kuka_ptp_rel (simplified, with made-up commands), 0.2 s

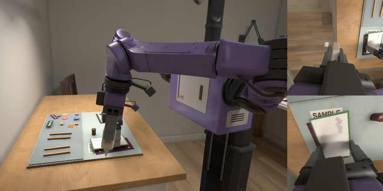R joints 126 26 47 115 -49 -66 92, 422 -94 875, 0 0 -100, -7 -100 0, 86. L joints 123 45 69 103 -41 -94 61, 511 159 1022, 12 -11 -99, -36 -93 6, 23. Torso joints 702. Base. Camera 664 687 1268, -41 -88 -25, -91 42 4

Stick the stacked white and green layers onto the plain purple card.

R: PTP_REL {A1 0.02, A2 -1.48, A3 0.18, A4 0.90, A5 -0.57, A6 1.21, A7 1.70}
R: GRIP(83.7)
L: PTP_REL {A1 0.01, A2 0.08, A3 0.00, A4 0.05, A5 -0.01, A6 0.00, A7 -0.02}
L: GRIP(0.0)
